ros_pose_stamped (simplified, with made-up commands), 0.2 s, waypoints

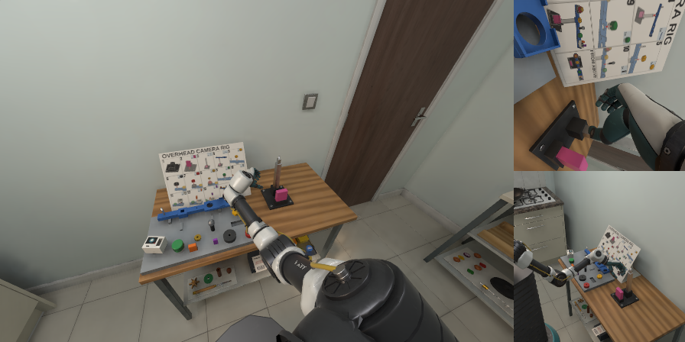R 560 -510 120, -19 -70 -69, 97 -24 -2, 42, tips 15 18 124, 21 76 126, 4 75 125, -13 76 122, -27 78 109. Base. Head -41 36. Camera 73 -62 710, 59 -53 -61, -66 -75 2
pose: {position: {x: 0.5601, y: -0.5097, z: 0.1199}, orientation: {x: 0.719, y: 0.571, z: -0.317, w: 0.236}}
gripper: {position: 0.0424}
thumb: {thumb_x: 0.0145, thumb_y: 0.0181, thumb_z: 0.1239}
index: {index_x: 0.0210, index_y: 0.0757, index_z: 0.1256}
middle: {middle_x: 0.0036, middle_y: 0.0753, middle_z: 0.1253}
ring: {ring_x: -0.0126, ring_y: 0.0758, ring_z: 0.1220}
little: {little_x: -0.0275, little_y: 0.0781, little_z: 0.1094}
base: {forward: 0.0000, left: 0.0000, turn_left: 0.000}
head: {pan: -0.717, tilt: 0.629}

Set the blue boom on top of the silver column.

pose: {position: {x: 0.5780, y: -0.4609, z: 0.1223}, orientation: {x: 0.746, y: 0.576, z: -0.269, w: 0.197}}
gripper: {position: 0.0425}
thumb: {thumb_x: 0.0145, thumb_y: 0.0174, thumb_z: 0.1238}
index: {index_x: 0.0208, index_y: 0.0756, index_z: 0.1257}
middle: {middle_x: 0.0036, middle_y: 0.0760, middle_z: 0.1245}
ring: {ring_x: -0.0125, ring_y: 0.0759, ring_z: 0.1219}
little: {little_x: -0.0276, little_y: 0.0783, little_z: 0.1094}
base: {forward: 0.0000, left: -0.0001, turn_left: 0.000}
head: {pan: -0.715, tilt: 0.629}
